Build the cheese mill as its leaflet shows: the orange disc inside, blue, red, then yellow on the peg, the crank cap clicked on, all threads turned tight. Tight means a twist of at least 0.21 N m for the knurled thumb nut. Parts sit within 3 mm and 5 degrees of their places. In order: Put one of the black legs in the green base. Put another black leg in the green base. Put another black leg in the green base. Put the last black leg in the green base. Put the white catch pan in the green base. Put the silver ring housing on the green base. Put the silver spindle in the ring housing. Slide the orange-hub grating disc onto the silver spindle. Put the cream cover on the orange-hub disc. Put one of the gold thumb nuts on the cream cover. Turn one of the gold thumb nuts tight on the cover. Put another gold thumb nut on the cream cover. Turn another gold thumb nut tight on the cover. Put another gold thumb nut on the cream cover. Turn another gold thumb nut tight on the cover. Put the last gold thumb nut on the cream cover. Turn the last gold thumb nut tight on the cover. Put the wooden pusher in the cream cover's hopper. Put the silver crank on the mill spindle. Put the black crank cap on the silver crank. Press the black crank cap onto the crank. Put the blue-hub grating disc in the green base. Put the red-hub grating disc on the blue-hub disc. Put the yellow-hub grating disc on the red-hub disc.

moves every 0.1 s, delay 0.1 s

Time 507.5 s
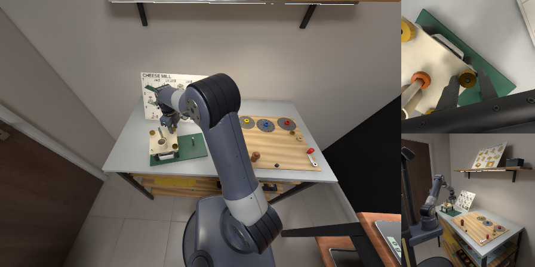C552 R462645367500600500516501599033e507547307

R501499499501446500500
R501499499500446500500
R501500499500446500500
R501500499500446500500
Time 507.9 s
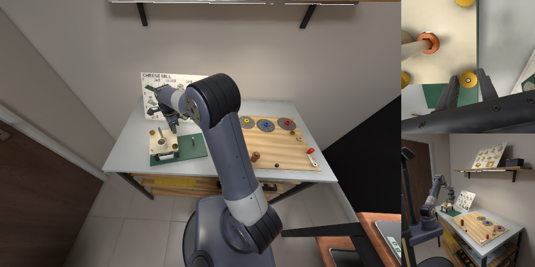C552 R462645367500600500438500578033e507547307

R501499499500446500500
R501499500500445500500
R501499500500446500500
R501499499500447500500
